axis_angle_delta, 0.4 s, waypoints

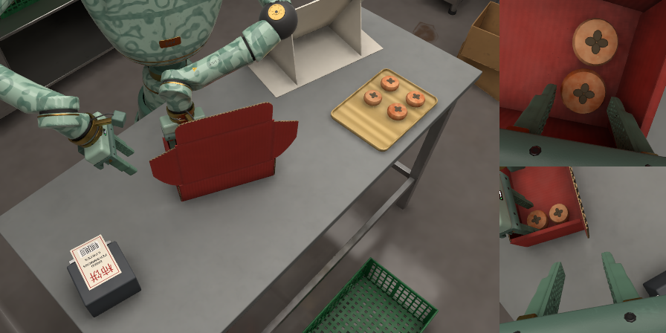R 508 -186 204, 6 47 -88, 100 -8 2, 45. L 404 -34 43, 20 -1 -98, 1 -100 1, 61. Base. Camera 1238 -153 1113, -55 19 -81, 33 94 0

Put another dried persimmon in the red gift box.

right position: 0.0 0.0 0.0
left position: 0.0 4.4 8.0; rotation: 0.55 0.64 -0.54 0.1
base: 0.0 0.0 0.0
